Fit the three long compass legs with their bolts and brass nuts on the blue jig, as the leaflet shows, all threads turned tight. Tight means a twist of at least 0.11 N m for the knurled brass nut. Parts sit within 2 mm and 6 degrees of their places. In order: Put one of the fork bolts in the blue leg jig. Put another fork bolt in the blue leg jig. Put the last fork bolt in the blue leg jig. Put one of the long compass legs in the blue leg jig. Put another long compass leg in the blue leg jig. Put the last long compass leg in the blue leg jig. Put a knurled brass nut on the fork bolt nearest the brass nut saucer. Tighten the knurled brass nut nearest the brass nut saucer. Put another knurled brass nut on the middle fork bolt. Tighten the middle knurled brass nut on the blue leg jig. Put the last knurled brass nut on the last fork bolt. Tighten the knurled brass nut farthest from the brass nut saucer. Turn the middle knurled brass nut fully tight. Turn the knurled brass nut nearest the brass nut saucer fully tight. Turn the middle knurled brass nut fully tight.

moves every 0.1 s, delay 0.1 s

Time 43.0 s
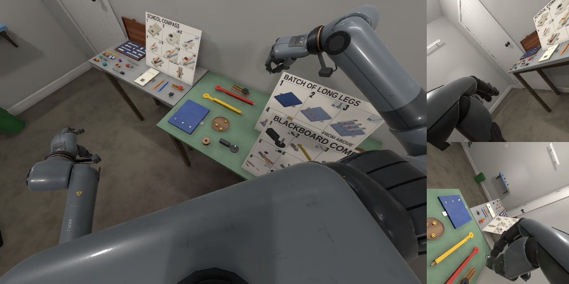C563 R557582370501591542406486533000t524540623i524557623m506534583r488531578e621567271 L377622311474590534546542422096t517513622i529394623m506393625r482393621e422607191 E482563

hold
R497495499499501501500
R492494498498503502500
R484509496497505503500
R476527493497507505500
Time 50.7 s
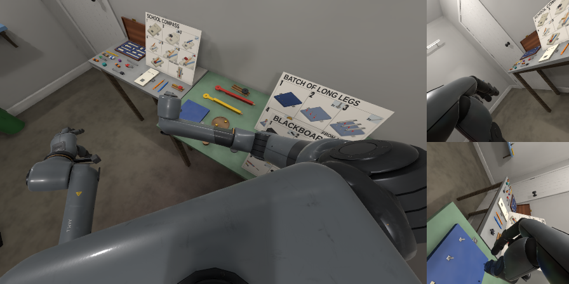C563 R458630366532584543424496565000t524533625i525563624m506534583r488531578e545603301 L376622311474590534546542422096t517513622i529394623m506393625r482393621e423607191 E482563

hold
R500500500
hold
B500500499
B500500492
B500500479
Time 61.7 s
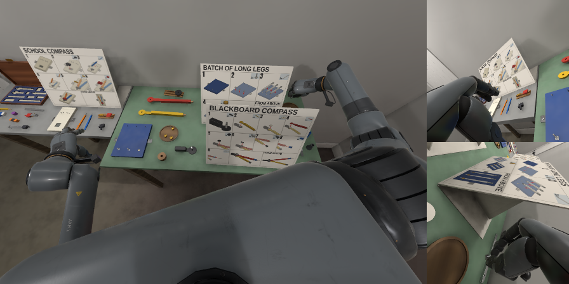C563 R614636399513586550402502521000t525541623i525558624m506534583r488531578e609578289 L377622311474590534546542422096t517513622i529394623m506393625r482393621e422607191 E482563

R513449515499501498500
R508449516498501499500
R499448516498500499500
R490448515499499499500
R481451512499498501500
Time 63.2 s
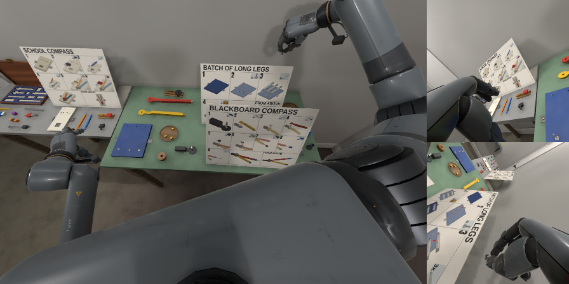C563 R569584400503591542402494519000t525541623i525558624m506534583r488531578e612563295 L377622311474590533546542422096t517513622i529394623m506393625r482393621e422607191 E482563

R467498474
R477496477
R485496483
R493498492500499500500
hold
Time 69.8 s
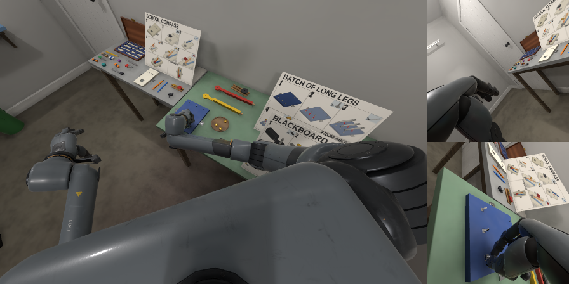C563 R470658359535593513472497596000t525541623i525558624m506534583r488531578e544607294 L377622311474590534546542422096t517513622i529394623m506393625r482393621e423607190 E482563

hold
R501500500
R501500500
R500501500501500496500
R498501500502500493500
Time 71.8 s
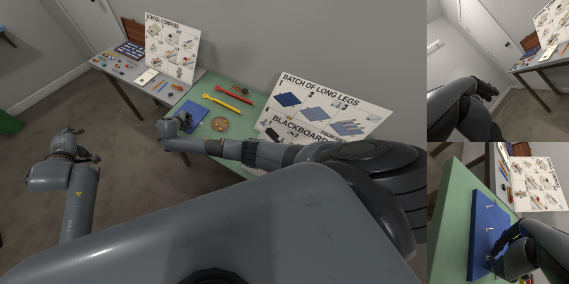C563 R469659359549585517472498596000t524535624i525561624m506534583r488531578e536605295 L377622311474590534546542422096t517513622i529394623m506393625r482393621e423607190 E482563

hold
R500495500
R500489500
R500483500
R500479500
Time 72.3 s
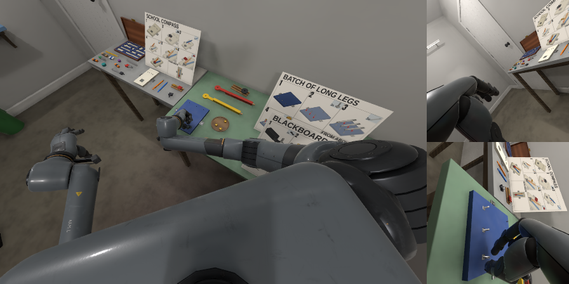C563 R469654359549585517472497596000t524534624i525563625m506534583r488531578e537605296 L377622311474590534546542422096t517513622i529394623m506393625r482393621e423607190 E482563

R500470500
R500461500
R500457500e501494510
R500459500
R500468500
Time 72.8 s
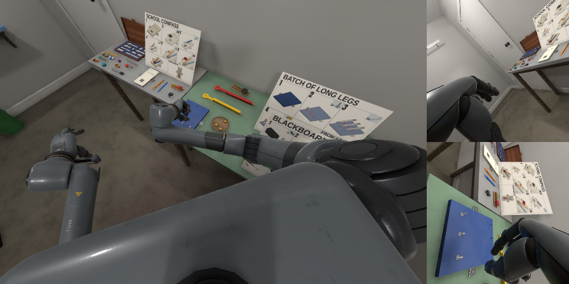C563 R469637359549586517472497596000t524534624i525563625m506534583r488531578e538604298 L377622311474590534546542422096t517513622i529394623m506393625r482393621e423607191 E482563

R500478500
R500489500
hold
hold
R500499500 L500499500
R500495500e500494501 L500495500e500495500
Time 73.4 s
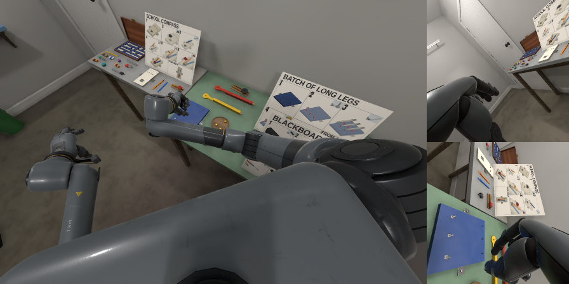C563 R469629359549585517472497596000t524534624i525563625m506534583r488531578e537602300 L376622311474590534546542422096t517513622i529394623m506393625r482393621e423607190 E482563

R500487500e500486501 L500487500e500487500
R500479500e500480500 L500479500e500480500
R501475499e500478500 L501475500e499478500
R501475499e500478501 L501474500e498478500
R500477500e500479501 L500477500e499479500
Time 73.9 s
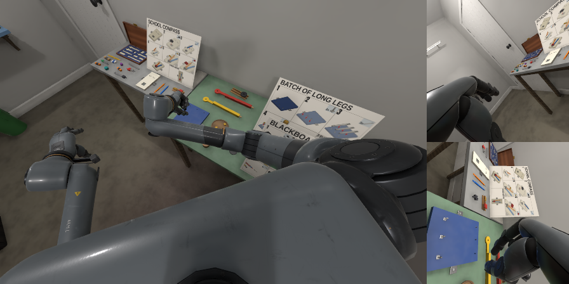C563 R469627358549585517472497596000t524534624i525563625m506534583r488531578e537603301 L377621311474590534546542422096t517513622i529394623m506393625r482393621e422608191 E482563

R500482500e500480499 L500482500e502480500
R500491500e500485498 L500491500e503485499
hold
hold
hold
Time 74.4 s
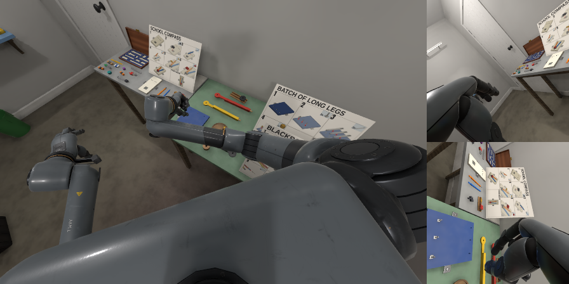C563 R469629359549585517472497596000t524534624i525563625m506534583r488531578e537602300 L377623311474590534546542422096t517513622i529394623m506393625r482393621e423607191 E482563

hold
hold
B503500505
B512500515
B523501530
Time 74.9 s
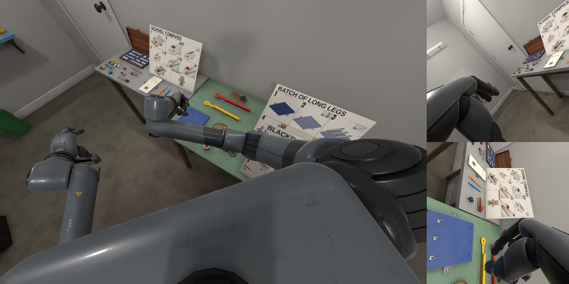C563 R469628359549585517472497596000t524534624i525563625m506534583r488531578e537602300 L376622311474590534546542422096t517513622i529394623m506393625r482393621e422607191 E482563

R497502503 L497502502 B533501544
B541502555
R497501502 B548503563
B553504570
L499500499 B557504573
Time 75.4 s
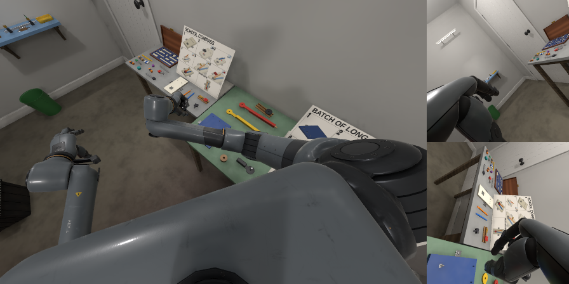C563 R469629359549585517472497596000t524534624i525563625m506534583r488531578e537602301 L376622310474590534546542422096t517513622i529394623m506393625r482393621e422607190 E482563

L499500499 B558504573
B557504572
R499500500 B554504568
B548503561
B541502552
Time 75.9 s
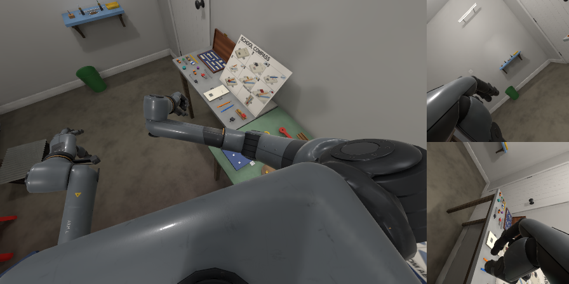C563 R469629358549585517472498596000t524534624i525563625m506534583r488531578e540602296 L376622310474591533546542422096t517513622i529394623m506393625r482393621e423606189 E482563

L501499498 B533502541
L502498499 B523501529
R502499498 B512501515
R504499498 L503498499
hold
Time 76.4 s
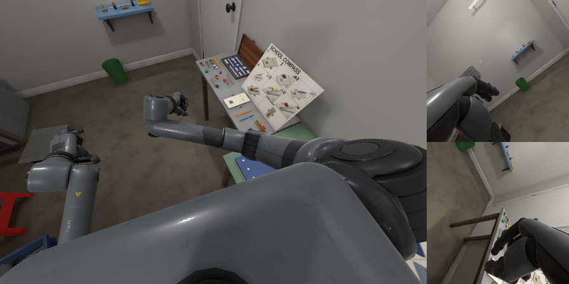C563 R469629358550585517472498596000t524534624i525563625m506534583r488531578e538602300 L377622310474591533546542422096t517513622i529394623m506393625r482393621e423607190 E482563

R502498498
hold
hold
B500500500 E498500
E484496
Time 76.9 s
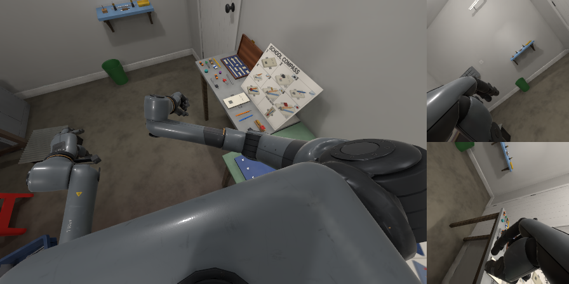C563 R469629358549585517472498596000t524534624i525563625m506534583r488531578e538602300 L377622310474591533546542422096t517513622i529394623m506393625r482393621e423607190 E482563

E458489
E425480
E393472
E369466
E355462
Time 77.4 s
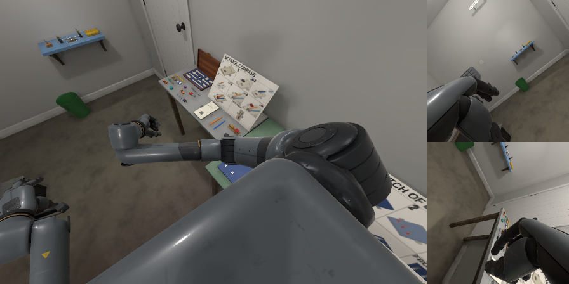C557 R422631333539585535436497577000t524534624i525563625m506534583r488531578e508604307 L356624252463591520573542447096t517513622i529394623m506393625r482393621e447609160 E458557

E354462
E365465
E387470
E418478
hold
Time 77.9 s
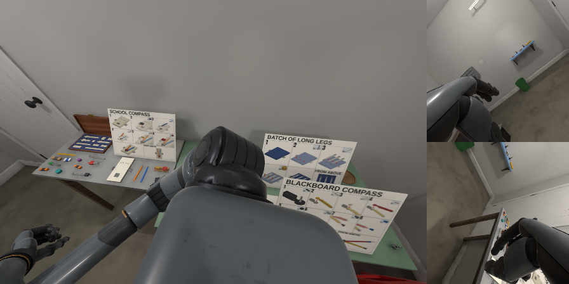C546 R376634257508585552402497519000t524534624i525563625m506534583r488531578e459608291 L376628152458590492590542505096t517513622i529394623m506393625r482393621e504612138 E419546

hold
hold
hold
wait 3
Rt501513497i501507500m500500496r500501496
Rt503529486i501508500
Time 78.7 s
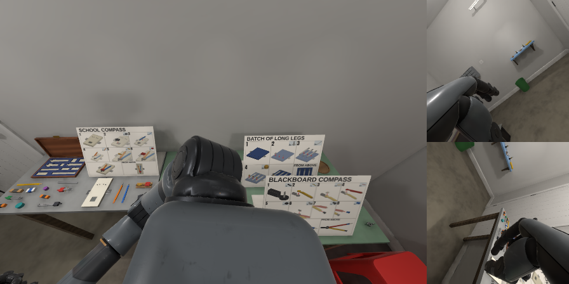C545 R374635247504585552401497512000t524534624i525563625m506534583r488531578e455608287 L382628143459590489590542512096t517513622i529394623m506393625r482393621e511613138 E415545

Rt503529485i501508500
Rt504526482i501510500
Rt503519483i501510500m500500499
Rt502513488i501510500
hold
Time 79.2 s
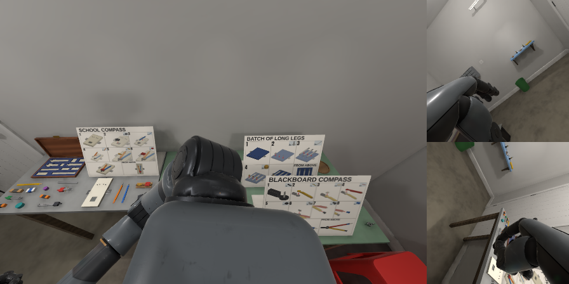C545 R374635247504585552401497512000t528570604i526578625m506534579r488532574e455608287 L382628143459590489590542512096t517513622i529394623m506393625r482393621e511613138 E415545

Rt501503497
Rt501502496
hold
hold
hold
R502490504499500501500
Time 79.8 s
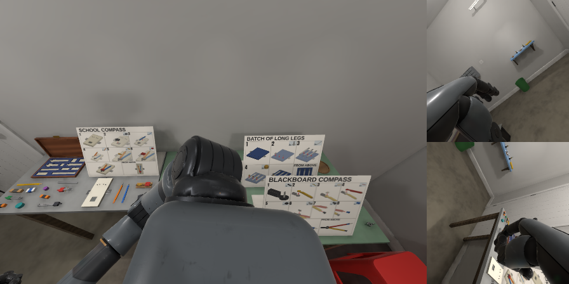C545 R374635247504585552401497512000t529575598i527584625m506534579r488532574e455608287 L382628143459590489590542512096t517513622i529394623m506393625r482393621e511613138 E415545

R504479510498499501500
R507472522495499503500
R511471534493499505500
R516474545491500507500
R518478550490501508500
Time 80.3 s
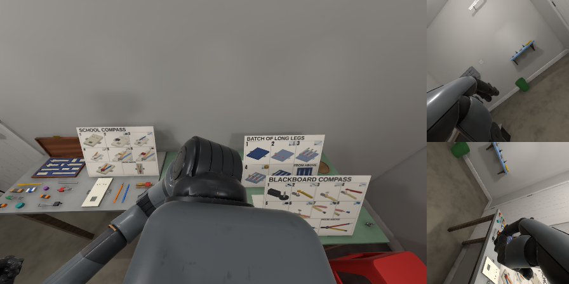C545 R377624256499589546401493510000t529575598i527584625m506534579r488532574e459610296 L382628143459591489590542512096t517513622i529394623m506393625r482393621e511613139 E415545

R519482552490502508500e537506539
R520485552491504508500e540504536
R521488552491506508500e544503531
R521491552491508508500
R522494553491511508500
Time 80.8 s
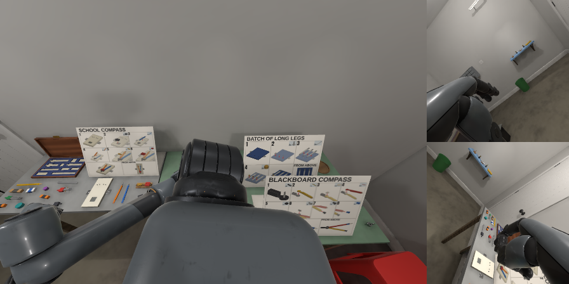C545 R388614286486595527404480520000t529575598i527584625m506534578r488532574e485614318 L382628143459591489590542512096t517513622i529394623m506393625r482393621e511613138 E415545

R523497552491513508500
R525499551491516508500
R526501550492518507500
R527504549492519506500e541499497
R529506548492521505500
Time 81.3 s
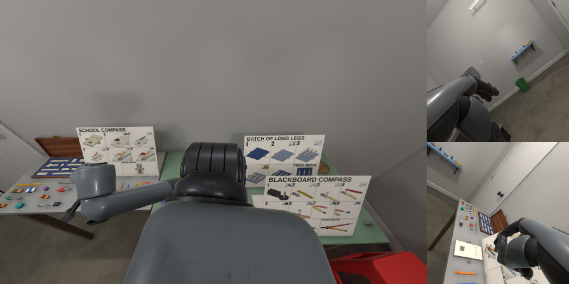C545 R401613313478596515417473549000t529575598i527584625m506534578r488532574e510614320 L382628143459590489590542512096t517513622i529394623m506393625r482393621e511613138 E415545

R531508546493522504500
R533510544494523504500
R535512541495523503500
R538514539495523502500e527499482
R540515536495523502500e526498481
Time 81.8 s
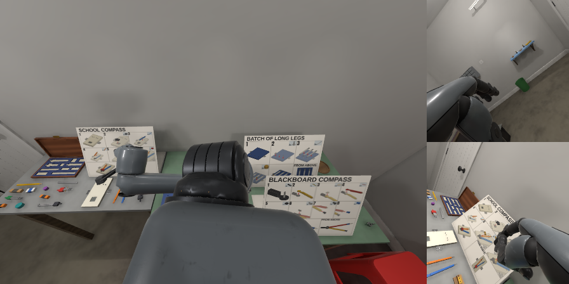C545 R416617335476596512443476578000t529575598i527584625m506534579r488532574e525614313 L382628143459590489590542512096t517513622i529394623m506393625r482393621e511613138 E415545

R541517533496523501500e523498479
R543519530498523500500e521497477
R544520527498522499500e520497477
R544521524498522499500e517497477
R545523523499522499500e514498477
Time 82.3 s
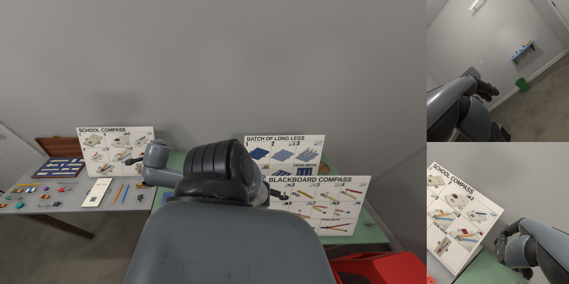C545 R441628355480597515484482597000t529575597i527584625m506534579r488532574e539612299 L382628143459590489590542512096t517513622i529394623m506393625r482393621e511613138 E415545

R545524522500522498500e514495484
R545525520500522498500e515492494
R544526520499522497500e512492497
R544527520499523497500e508494499
R544527519500523497500e505496500
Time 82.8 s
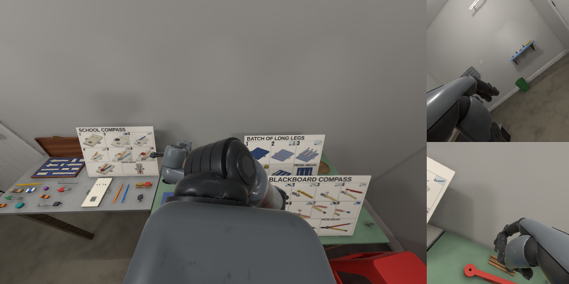C545 R466641367490597520524483595000t529575597i527584625m506534578r488532574e546609295 L382628143459590489590542512096t517513622i529394623m506393625r482393621e511613138 E415545

R544527518501523496500e501501497
R544526517500522496500e499501500
R544526517500522496500e501498506
R545525518500521495500e500499507
R546523518500520495500e496502504
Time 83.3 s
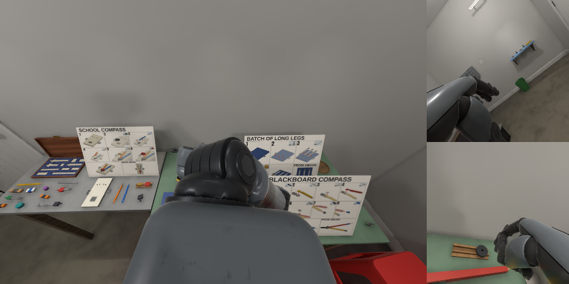C545 R489654375504598521557480580000t529575597i527584625m506534578r488532574e547608295 L382628143459590489590542512096t517513622i529394623m506393625r482393621e511613138 E415545

R547521518499518496500e496503503
R548519518498517496500e497501504
R549516517497515495500e494503503
R550514518497514495500
R550514518497512495500
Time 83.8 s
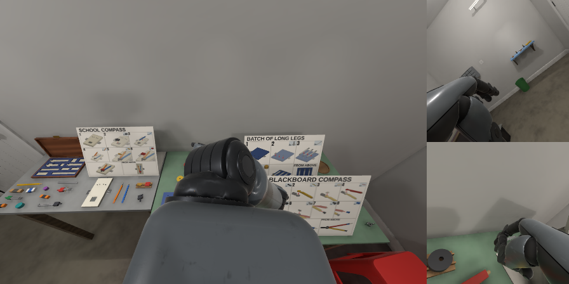C545 R518666386519597514580476555000t529575597i527584625m506534578r488532574e545610297 L382628143459590489590542512096t517513622i529394623m506393625r482393621e511613138 E415545

R550513518496511495500
R546513516496509496500
R540513513496507497500
R528512509497505497500
R516511506
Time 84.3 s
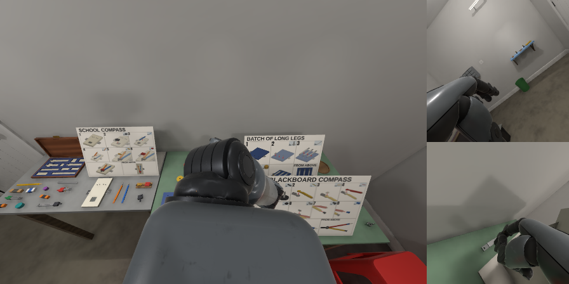C545 R541673394527596503586474543000t529575597i527584625m506534578r488532574e544609303 L382628143459590489590542512096t517513622i529394623m506393625r482393621e511613138 E415545

R506507503500501499500
hold
R500500499500500500500
hold
hold
